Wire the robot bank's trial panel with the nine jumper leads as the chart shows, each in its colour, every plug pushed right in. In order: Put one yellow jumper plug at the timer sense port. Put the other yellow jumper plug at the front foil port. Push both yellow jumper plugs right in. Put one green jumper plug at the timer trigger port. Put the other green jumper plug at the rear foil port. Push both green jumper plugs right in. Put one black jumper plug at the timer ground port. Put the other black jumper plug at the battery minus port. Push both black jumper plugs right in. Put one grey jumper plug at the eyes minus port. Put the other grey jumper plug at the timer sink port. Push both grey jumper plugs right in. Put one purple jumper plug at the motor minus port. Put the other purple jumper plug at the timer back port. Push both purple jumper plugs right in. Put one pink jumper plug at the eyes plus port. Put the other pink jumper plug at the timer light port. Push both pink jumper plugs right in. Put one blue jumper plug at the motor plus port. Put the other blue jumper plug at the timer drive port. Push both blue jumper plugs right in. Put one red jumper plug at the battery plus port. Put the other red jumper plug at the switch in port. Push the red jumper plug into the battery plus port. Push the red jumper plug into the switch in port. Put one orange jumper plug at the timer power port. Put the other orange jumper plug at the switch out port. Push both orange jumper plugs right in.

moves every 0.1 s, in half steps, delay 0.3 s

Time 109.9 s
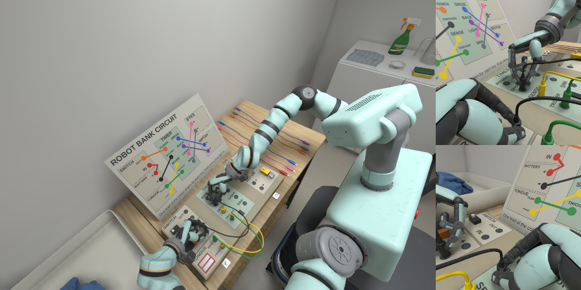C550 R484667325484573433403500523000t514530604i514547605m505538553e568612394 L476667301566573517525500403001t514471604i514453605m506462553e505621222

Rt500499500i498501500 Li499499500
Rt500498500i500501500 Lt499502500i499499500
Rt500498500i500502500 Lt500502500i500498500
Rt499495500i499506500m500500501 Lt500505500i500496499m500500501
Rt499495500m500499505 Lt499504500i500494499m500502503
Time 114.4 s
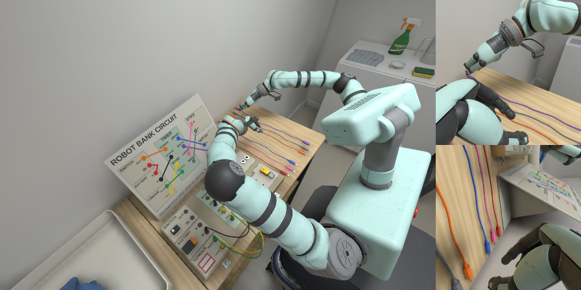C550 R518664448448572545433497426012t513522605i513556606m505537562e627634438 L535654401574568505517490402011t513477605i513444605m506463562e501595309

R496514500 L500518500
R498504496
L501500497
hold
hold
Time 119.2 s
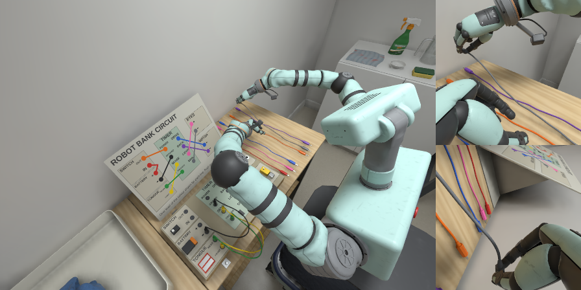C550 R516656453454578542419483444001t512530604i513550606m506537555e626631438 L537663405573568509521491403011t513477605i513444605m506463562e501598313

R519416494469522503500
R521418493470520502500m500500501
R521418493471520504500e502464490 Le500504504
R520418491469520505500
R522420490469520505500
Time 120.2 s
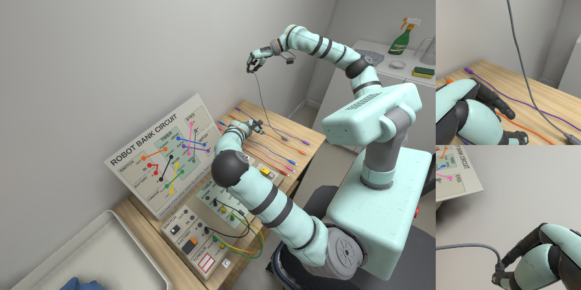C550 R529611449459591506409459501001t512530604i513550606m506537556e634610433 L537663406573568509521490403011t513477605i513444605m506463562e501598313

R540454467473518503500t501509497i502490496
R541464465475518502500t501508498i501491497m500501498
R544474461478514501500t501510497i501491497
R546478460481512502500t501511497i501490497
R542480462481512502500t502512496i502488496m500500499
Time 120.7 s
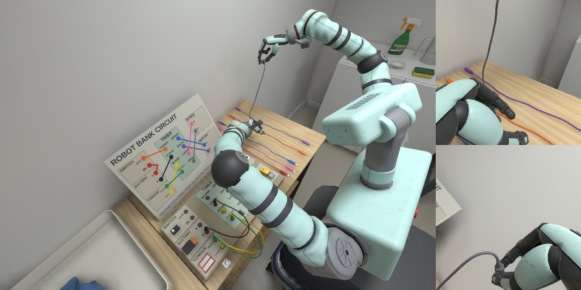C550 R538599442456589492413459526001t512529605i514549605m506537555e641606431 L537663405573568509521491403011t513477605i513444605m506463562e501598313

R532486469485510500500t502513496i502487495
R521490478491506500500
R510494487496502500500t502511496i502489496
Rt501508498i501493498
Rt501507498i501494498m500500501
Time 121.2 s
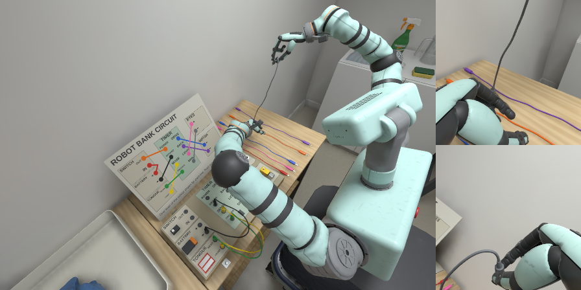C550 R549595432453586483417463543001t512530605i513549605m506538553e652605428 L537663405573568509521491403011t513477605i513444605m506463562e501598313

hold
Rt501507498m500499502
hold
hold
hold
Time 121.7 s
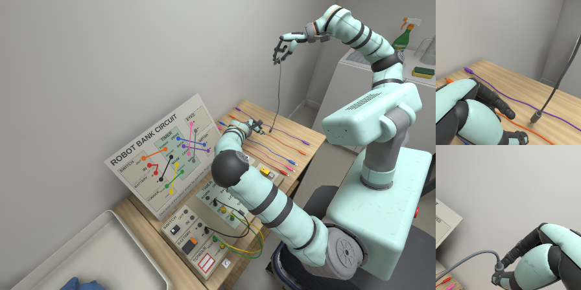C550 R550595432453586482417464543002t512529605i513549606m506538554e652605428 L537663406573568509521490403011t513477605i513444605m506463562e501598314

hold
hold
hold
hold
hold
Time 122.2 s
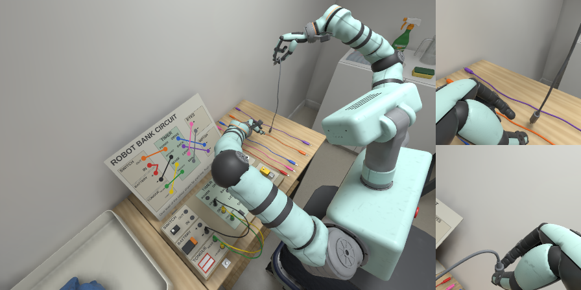C550 R550595432453586482417464543001t512529605i513549605m506537555e652605428 L537663406573568509521491403011t513477605i513444605m506463562e501598313

hold
hold
hold
L503500501504502500500
L507506506510506502500
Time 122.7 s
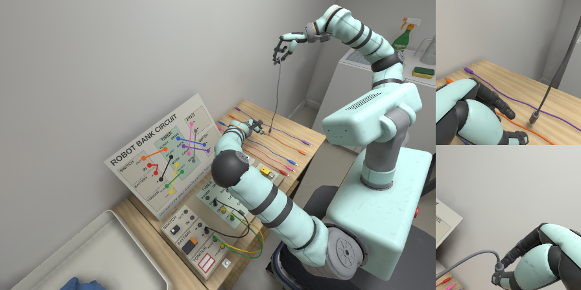C550 R550595432453586482417464543001t512529605i513549605m506537555e652605428 L537663405573568509521491403011t513477605i513444605m506463562e501598313

L510514513519510505500
L515520520528512505500
L517522523531514506500
L517522523531514506500
L519520518527510506500
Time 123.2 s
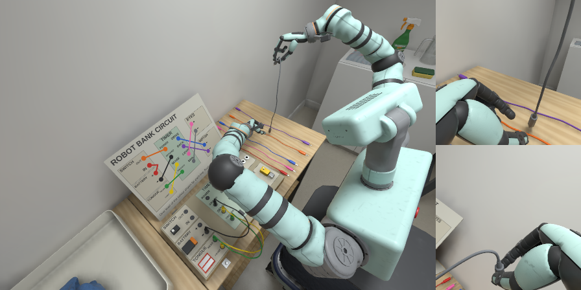C550 R550595432453586482417464543001t512529605i513549605m506537555e652605428 L539666409572568513514504401011t513477605i513444605m506463562e497607315

L521514513519506505500
L527508506512504501500
L527506501
L520502500
L513500499
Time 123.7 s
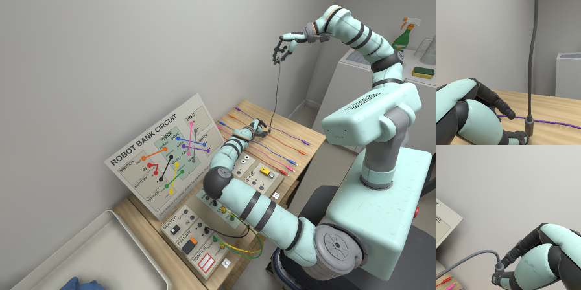C550 R550595432453586482417464543001t512529605i513549605m506537555e652605428 L545672415570569521504525403011t513477605i513444605m506463562e493623318

L507500497
hold
hold
hold
L499494498
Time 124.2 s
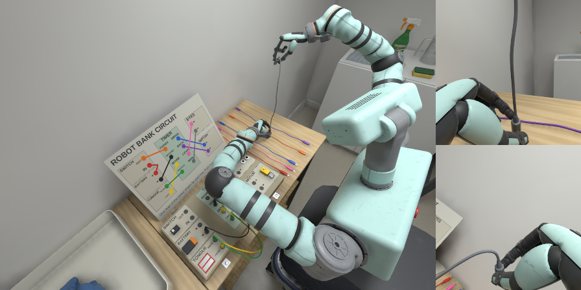C550 R550595432453586482417464543001t512529605i513549605m506537555e652605428 L548673415570568521504525403011t513477605i513444605m506463562e493624319

Lt500496500i500501501
Lt500494500i500503501
Lt500494500i500504500
Lt500494500i500507500
Lt499494500i500506500
Lt499494500i500506500
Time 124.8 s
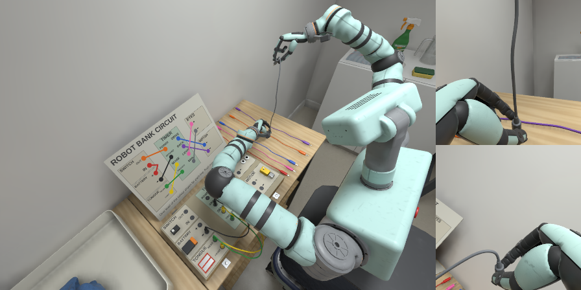C550 R550595432453586482417464543001t512529605i513549605m506537555e652605428 L548673415570568521504525403005t513473605i513446606m506463562e493624319

Lt500495498i501505498
Lt501491496i502510496m500500498
Lt501487494i502513494m500500497
Li502512495
Lm500500497
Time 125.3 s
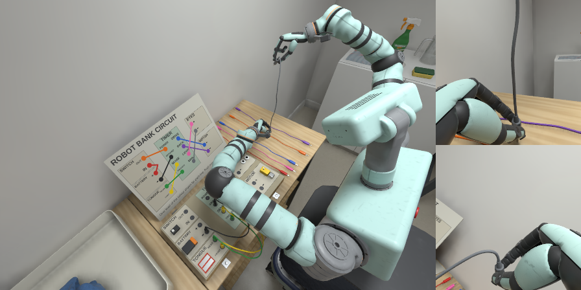C550 R550595432453586482417464543001t512529605i513549605m506537555e652605428 L548672415570568521504525403001t513470605i513450606m506463562e493624319

Lt502488496
Lm500500497
hold
R497498493500498500500 L498488496
R492500486497498499500e490492498 L497476493498500501500m500500498
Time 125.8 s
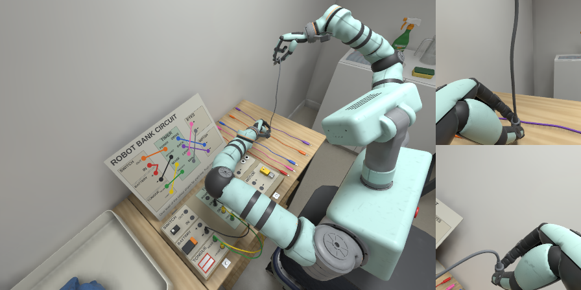C550 R550595432453586482417464543001t512529605i513549605m506537555e652605428 L548673415570568521504525403000t513469604i513450605m506463558e493624319

R484502474495496498500 L494460487
R480504465494494496500 L489446481496498500500
R474510455491492495500 L482434469494500501500m500500498
R470518447489490494500 L479432457495504502500
R468526442489490494500 L473432444495508502500
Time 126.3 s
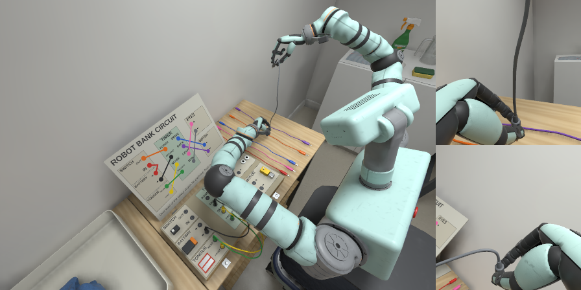C550 R546596427455587478415467542001t512529605i513549605m506537555e650603428 L546665413570569520505523403000t513469604i513450605m506463555e494616316

R466534443489490494500 L469436435492510501500
R467538440486488493500 L467442429490512502500
R469538439486488493500 L467448425491512504500
R466540438487488495500 L467458419493506503500
R466540436489490494500 L468470416492502501500
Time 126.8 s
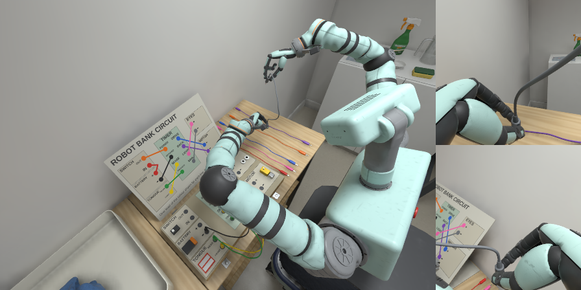C550 R538605412463586463410477536001t512529605i513549605m506537555e642603429 L538648398569571511498517402000t513469604i513450605m506463553e495598301

R465542435489490494500e456502504 L466484412492498501500
R464546433489490496500e452500501 L466494408493496503500
R463546435489490496500t501508498i501492498 L467498405493494503500
R465546435489490494500t501509497i501491497m500501499 L467500405493492503500e501506408
R465546435489492494500t501508498i501492498 L470500406493492503500e497524403
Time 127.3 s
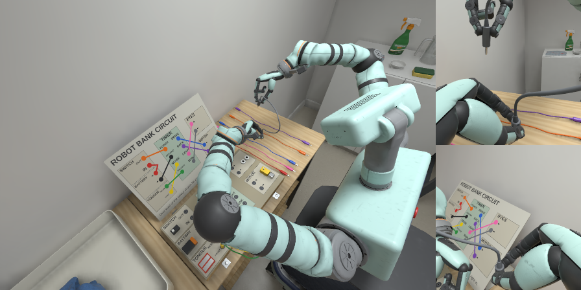C550 R529616396472583452406485530001t512529605i513549605m506537555e634603430 L530642377568573507498512401000t513469604i513450605m506463553e494592284

R463546435489492496500t501506498i501493498 L470500406490492502500e496540401
R463544435489492496500m500500501 L468500407491492504500e501552402
R466546436489492496500t501508498i501492497 L468500407493492503500e505564406
R466546438489490496500t501507498i501493497 L470502411493492503500e509572411
R468546442489492496500t501508498i501492497 L469506415493492503500e516570421
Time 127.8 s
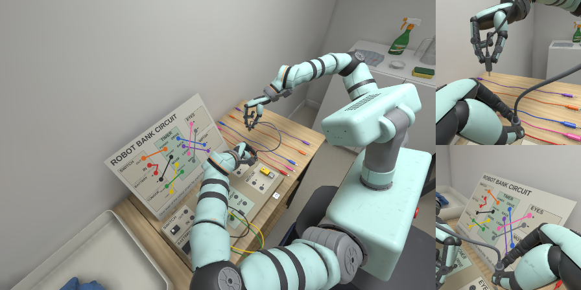C550 R519629378481579441403493522002t513529605i513549606m506538554e619604429 L521642352566575509506506400000t513469604i513450605m506463553e495596256

R475550452492494497500t501507498i501493498 L475516428493492503500
R481552462495496498500t501509498i501492498m500500499 L480524445495492502500
R489554474t501507498i501493498 L488536464496490502500
R493554484498498501500 L494546476496490502500
R497550488 L496544486498492501500
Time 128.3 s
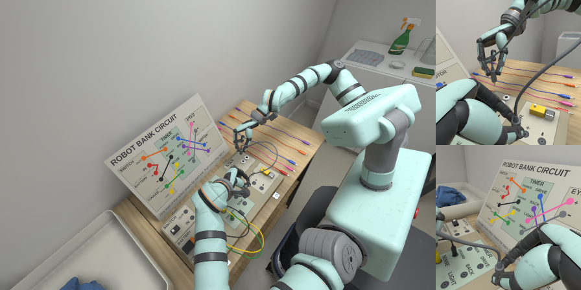C550 R510643363489574434401499515002t513529605i513549605m506538555e603609427 L513645330564576511515502401000t513469604i513450605m506463553e499615231

R499544492m500500501 L498538490500492500500
R499528494 L499528492498494501500
R502516495 L500516496t503487495m500499499
R504506498
L502498499500498500500
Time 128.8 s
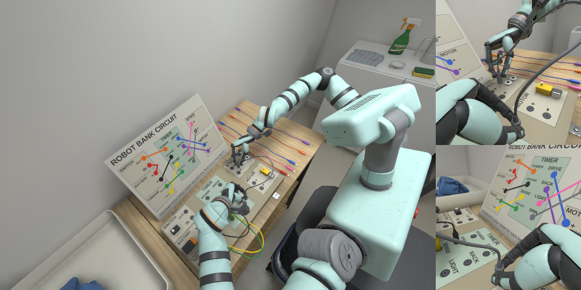C550 R508658358490573433401499514002t513529605i513549606m506538555e596616426 L510658325562577516524500403000t513469604i513450605m506463553e503622223

hold
hold
hold
L504498500
R504498500 Lt501488496
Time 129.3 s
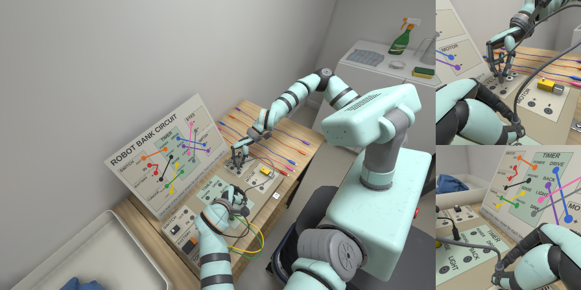C550 R508659358490573433401499514002t513529605i513549606m506538555e596616426 L510659324562577516525500403001t514469604i513450605m506462552e504622223

R505498502
R505498502
hold
hold
R504502498e497498497 L502500499501500502500
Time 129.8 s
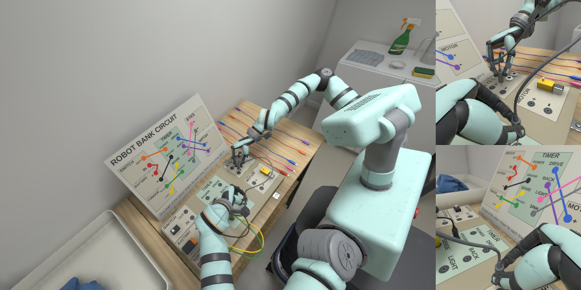C550 R508659359490573433401499514002t513529605i513549606m506538555e597617426 L510659325562577516525500403001t514469604i513450605m506462552e504622223

R504506498499502498500 L501506497
R504510500 L503512497503500501500
R504514500 L504514498503500501500
R502512499 L502512499
R502508499 L502508499501500502500
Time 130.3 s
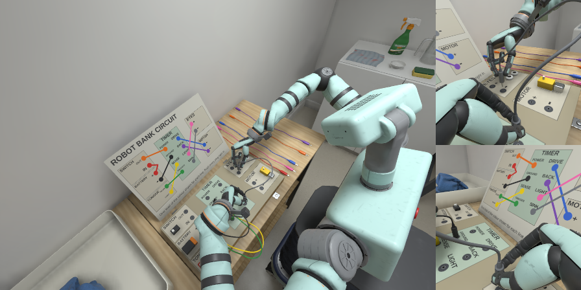C550 R508661359490573433401500515002t513529605i513549606m506538555e596616426 L510661324562577516525501403001t514469604i513450605m506462552e504622223

R504506500 L504506498
R504504500
L504500500
hold
L502498499
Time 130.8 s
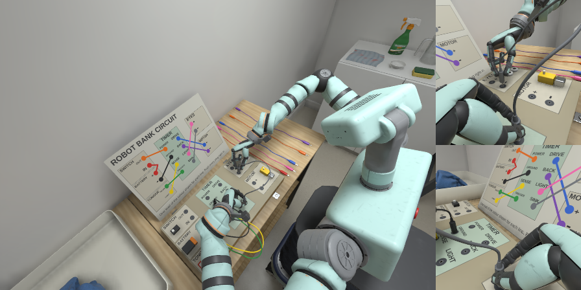C550 R508664359490573433401500515002t513529605i513549606m506538555e596618426 L510664324561577517525502403001t514469604i513450605m506462552e504623222

hold
hold
hold
R504498498
hold
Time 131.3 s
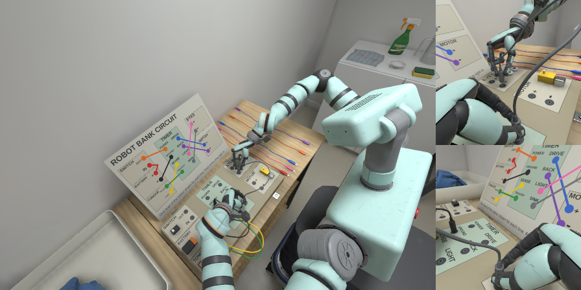C550 R508664359490573433401500515002t513529605i513549606m506538555e596618426 L510664324561577517525502403001t514469604i514450605m506462552e504623222

hold
R502502499501500497500t500508498i502492497 L504500500499500503500t501485495i502514495
R502506499t500510497i502490496m500500499 L504504500496500506500t501481492i503518492
R504508498502500499500t500512496i502488496 L504506500t501480492i503519492
Rt500515495i502487495m500500498
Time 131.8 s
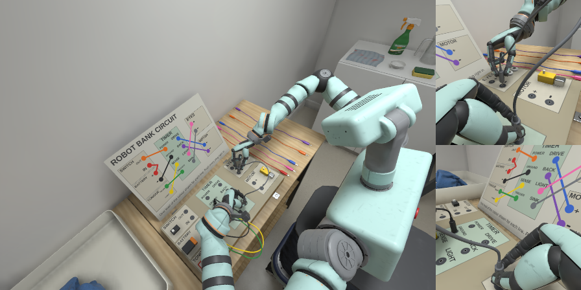C550 R508664359491573433401501515002t513529605i514549605m506538555e595618426 L510664324561578517525502403001t514469604i513450605m506462552e504623222

R502504499t500517494i502485494 L502502499
Rt501518493i502483492 Lt502481492
Rt502520492i503481491 Li498519491
Rt501521491i503480491
Rt502521491
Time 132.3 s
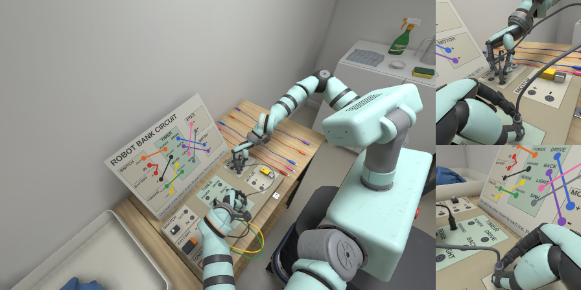C550 R508665359491574433401501515001t513530605i514548605m506538553e595618426 L510666324559579516525501403000t514468604i519451605m506462552e504622223

Rt502521492
hold
hold
hold
hold
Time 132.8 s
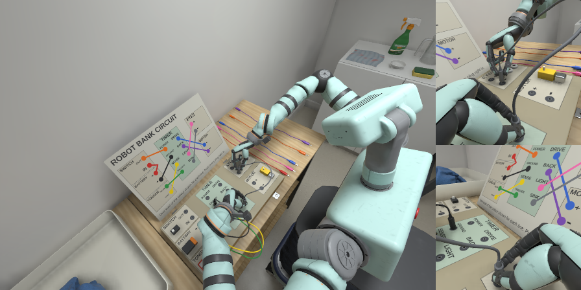C550 R508666359491574433401501515000t513530605i515548605m506538553e595618426 L510665324559579516525501403000t514469604i513450605m506462552e504622223

hold
hold
hold
hold
R502498499
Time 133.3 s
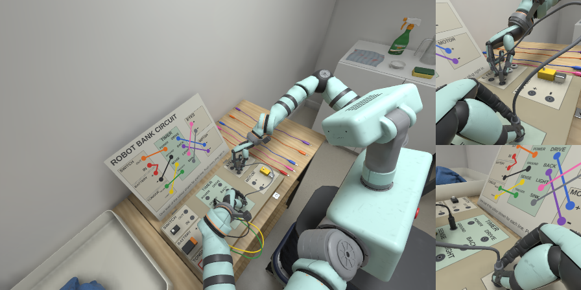C550 R508665359491574433401502515000t513530605i515548605m506538553e595618426 L510665324559579516525501403000t514469604i513450605m506462552e504622223

R502496499t502516494i501484493
Rt500505498i500495498
Rt500499500i501500500
Rt500499500i501501500
Rt500499500i501502500
Rt500498500i500502500
Rt500495500i500505500m500500501
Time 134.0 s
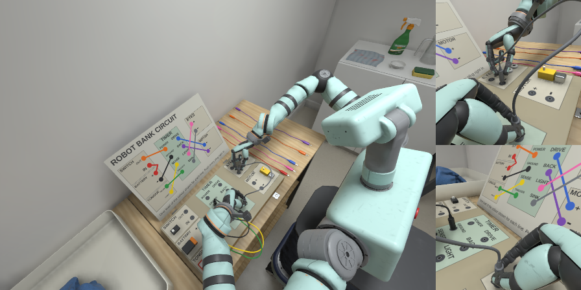C550 R508665359491574433401502515003t513528605i514550606m506538553e595618426 L510665324559579516525501403000t514469604i513450605m506462552e504622223

Ri499504500m500499505
Rt500497500m500500505
Rt500499500i499501500m499500505
Ri499500500m499500505
Rm500499503
Rm500500502
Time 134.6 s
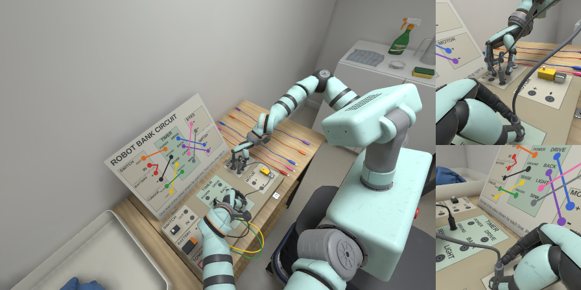C550 R508665359491574433401501515010t513523605i514555606m506537558e595618426 L510665324559579516525501403000t514469604i513450605m506462552e504622223

Rt500501500m500500501
hold
Lt502478490i504521490
R503498497499500503500 Lt502476489i504523489
R504498494497500503500t500504500i500497500
Rt500506500i500495500 Lt503476489i504524489
Rt500506500i500494500
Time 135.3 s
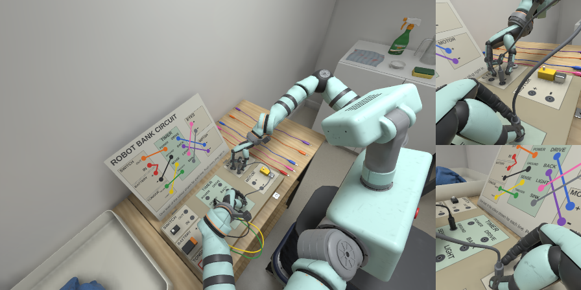C550 R508665359490574433401501515009t513524605i513555606m505537562e595618426 L510666324559579516525501403000t514468604i514450605m506462552e504622223

Rt500506500i500494500
Rt500502499i500497499
Rt501511496i502489496m500500499
Rt502520491i504481491m500500497
Rt503526488i505476488
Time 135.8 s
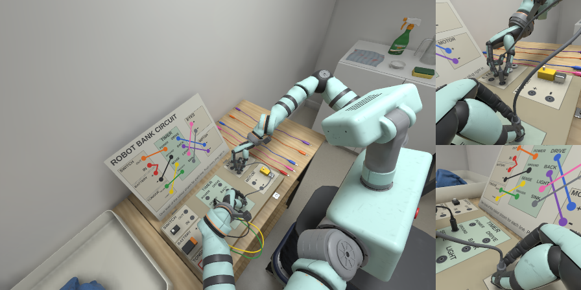C550 R508665358490573432401500515002t513529605i513550606m505537562e595618426 L510665324559579516525501403000t514469604i514451605m506462552e504622223

R502498499500498500500m500500497 L503500501500502500500
R500500500500484500500m500500497 L503500501500516500500
R497502499500470500500 L501500502498532501500
R498504501500462500500m500500497 L500502504498538501500
R498506501500466500500 L502504504500538500500
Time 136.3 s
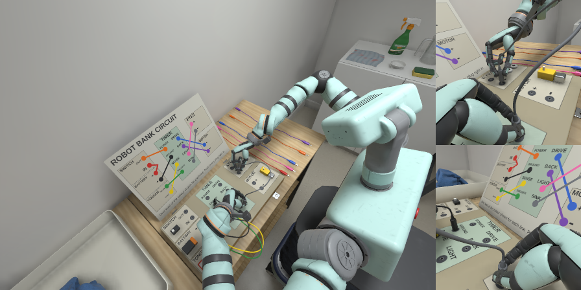C550 R508665358492573432401500513000t513531604i513549605m505537559e595619426 L510666324560579515522502403000t514469604i514451605m506462552e503622223

R502506499498494501500 L502506504500538500500
R505508498500522500500m500500498 L502506504500534500500e470484550
R506508499502536499500 L502504499500508500500
R506506499502540499500 L502504495500478500500
R508506499502538499500t500524489m500501498 L503504492498464501500
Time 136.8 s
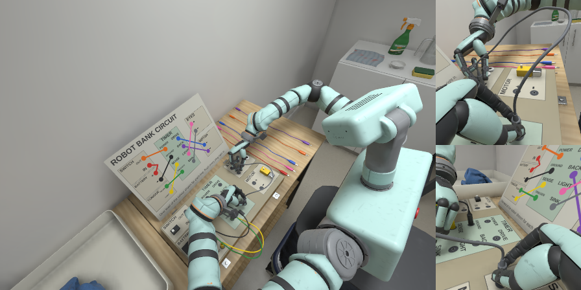C550 R508666358504573432400500495000t514531604i513549605m505537555e593630427 L510666324561579494488501401000t515469604i514451605m506462552e496615234

R507506497500532500500 L502504495498462501500
R504506498499506498500 L503504497500462500500
R501508502501480497500e490482487 L503504497500466500500
R496506500502468499500e493524505 L504504498500490500500
R496506500500464500500 L503506501500520500500
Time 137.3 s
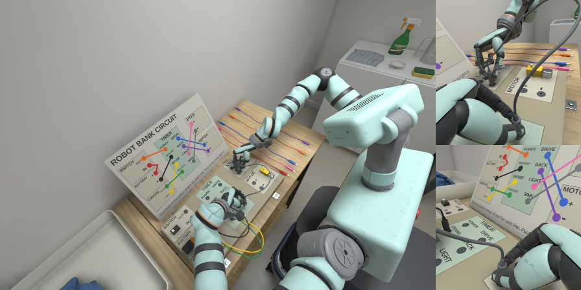C550 R508666358484573433403500523000t514531604i513549605m505538552e595614424 L510666324561579510514501401000t515468604i514450605m506462552e501619227

R498506501498460501500 L500506504498536501500
R499504503498462501500 L501504506498540501500
R502502499500490500500 L503502503500540500500
R505502498500522500500 L503500501500536500500
R505502498500536500500e509414485 L504500498500508500500
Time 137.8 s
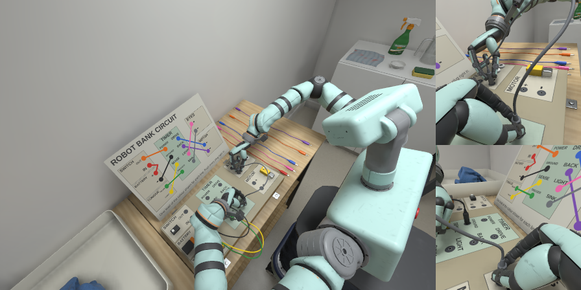C550 R508667358507573432400500490000t514531604i513549605m505538552e592629426 L510667324561579500499501400000t515468604i514450605m506462552e497617232

R506504499502538499500e502394469 L503502497500480500500
R510504498502536499500e503430477 L501500493500468500500
R510504498499532498500e505496502 L502502495498466501500
R504502500500518500500e501518508 L503502497498468501500
R503504501500494500500 L503502497500470500500
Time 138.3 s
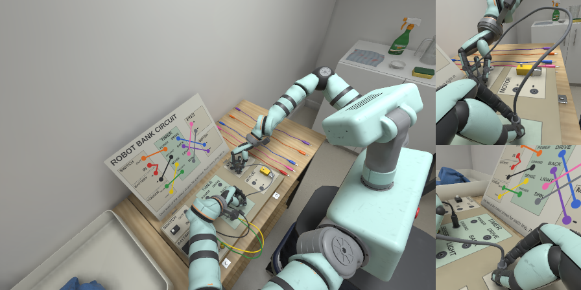C550 R508667358490573433401500515000t514531604i513549605m505538552e594613423 L510667324561579498495502400000t514468604i514450605m506462552e496616234

R502506499499478498500 L503502497500470500500
R498502501500484500500e488470477 L501502497500480500500
R499502503 L502502499
hold
hold
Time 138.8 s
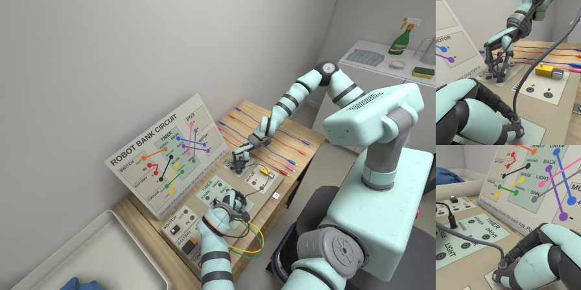C550 R508667358490573432401500516000t513531604i513549605m505538552e593606419 L510667324559579516524502403000t514467604i514450606m506462552e503620224

hold
Rt499521490i504478489 Lt502480491i503523489
Rt500510496i502489496 Lt501490496i501511496
Rt500499500i499500500 Lt500501500i499500500
Ri499501500 Li499499500
Rt499499500i499502500 Lt500501500i500498500
R504498498t500499500i500502500 Lt500502500i501498500
Rt500498500i500504500 Lt500503500i500496500
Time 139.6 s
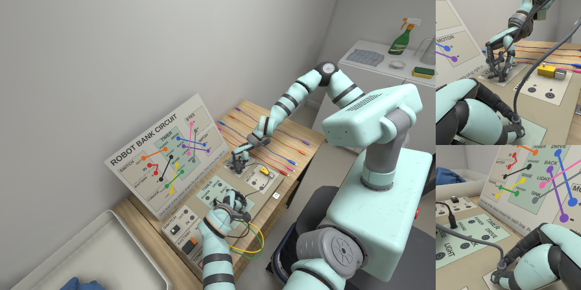C550 R508668358490573432401501515003t514529605i513550605m505538552e593606419 L510668324559579516524502403002t514470604i513448606m506462552e503621223

Rt499494499i500505500m500499504 Lt499508500i499495500m500501504
Lt499506500i499498500m500501505
Rt499496500m500499506 Lm500500505
Rt499499500m500500504 Lm499500505
Rm500501503 Lm499500502
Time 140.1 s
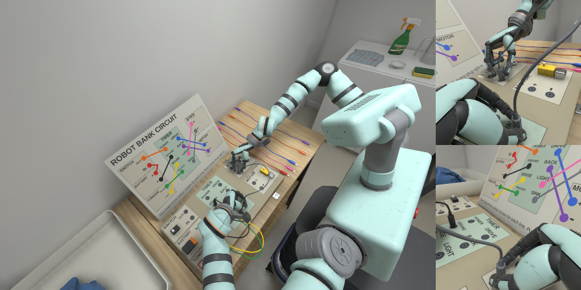C550 R508668358490573432401501515010t514523604i513555605m505537555e593606419 L510668324559579516524501403010t513476604i513443606m506463556e503621223

R504498498m500501503 L502494499m500500502
R504492500m500500502 L500490500m500500502
R506486504 L497484499
R507476512m500500501 L492472497
R507464521501498502500m500500501 L486460497m500500501
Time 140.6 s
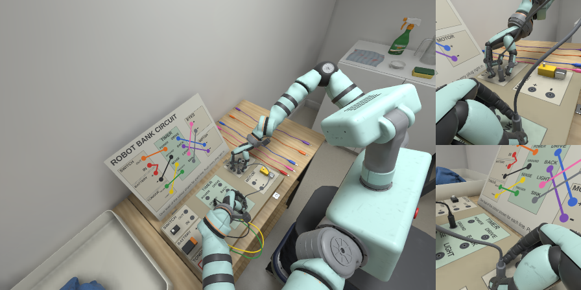C550 R508667358490573432401501515012t513522604i513556605m505537560e593606419 L510667324559579516524501403011t513477604i513444606m505463560e504621223

R508452534505496502500 L479450503500502500500
R510442544511494504500 L473442512499504498500
R512436553516492506500 L468438527499506498500
R512434562523488507500 L467436539499510498500
R514438566528486510500 L471442548499512498500
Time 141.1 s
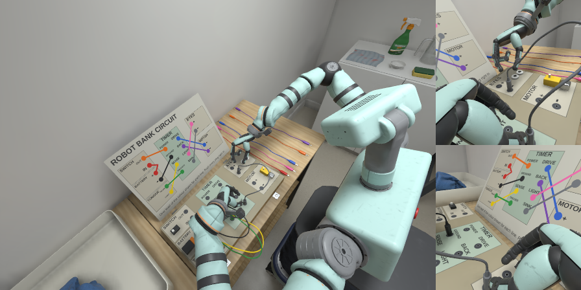C550 R509656366490576436401498513012t513522604i513556605m505537562e601610426 L504656325560579515523501403011t513477604i513444606m505463562e503619225

R517446564529484511500e528496510 L476450554499510498500e466456572
R519460564529482511500 L482464563499510498500
R522476560529480511500 L489476570499508498500
R523490558527480512500 L492490576499508498500
R523496558527480512500 L495496579499508498500
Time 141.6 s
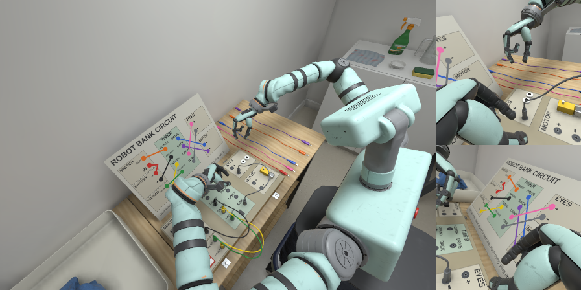C550 R513642384490589455401487497012t513522604i513556605m505537562e610609429 L496642338563578507513499401011t513477604i513444606m505463562e494609242

R525498557529480511500 L498500580499506498500
R525498557529480511500 L501500578499506498500
R525498557529480511500 L511500576500504496500
R525500557529480511500e523510507 L523502573500504496500
R525500557527480512500 L538504571499502498500
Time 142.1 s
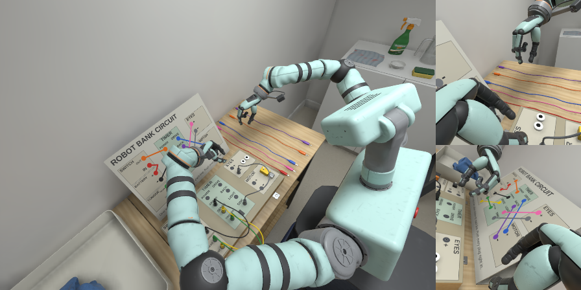C550 R519642402486597478406480474012t513522604i513556605m505537562e618614433 L494641360565576501504497400011t513477604i513444606m505463562e487604266

R525498557527480512500 L551502567499500498500
R527500558528480514500 L559502566498500496500e510492568
R527500558528480514500 L559504566
R526502559528480514500 L561504565499498498500
R523502558528482514500 L560504563498498496500
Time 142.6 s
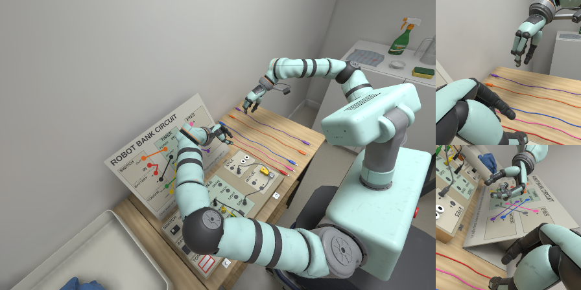C550 R525642419475597501416479451012t513522604i513556605m505537562e626618435 L505642379568574497501495400011t513477604i513444606m505463562e488602285

R517510558530484513500 L560508561498498496500
R509520560530486513500 L562514556500494496500
R495534559530490513500 L560518548500490496500e524494551
R481546561530494513500 L561524541498488496500e532484549
R474554560532496514500 L563528538498484496500e533486547
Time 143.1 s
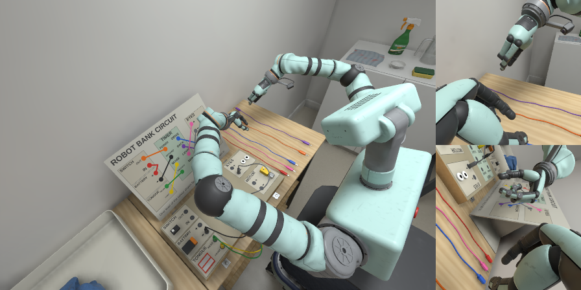C550 R529644435462591519427484433012t513522604i513556605m505537562e632622437 L520643396569572496502493400011t513477604i513444606m505463562e492602299

R469564559532498514500 L560534537500482496500e535488546
R468562556530498513500 L553536531500484496500e534492544
R471560550525500511500 L546538526498486496500e532498543
R478554536519500509500 L533540516499490498500e520510537
R483542521511500506500 L521538508500494500500e509516526
